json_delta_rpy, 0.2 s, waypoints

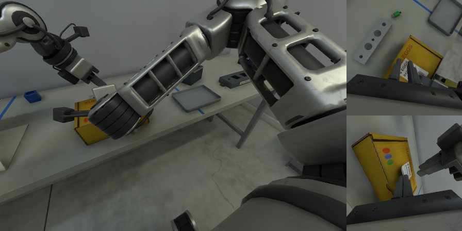R 477 -12 99, 88 8 -47, 47 0 88, 0. L 555 -15 125, 19 -46 -87, -92 -38 0, 18. Base. Head -28 42. Camera 114 -39 336, 66 -35 -67, -47 -88 0

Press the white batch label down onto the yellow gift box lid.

{"right": {"position": {"x": 0.1, "y": -0.1, "z": 0.2}}, "left": {"position": {"x": -0.5, "y": -0.9, "z": -10.0}}, "base": {"forward": 0.1, "left": 0.1, "turn_left": 0.0}}
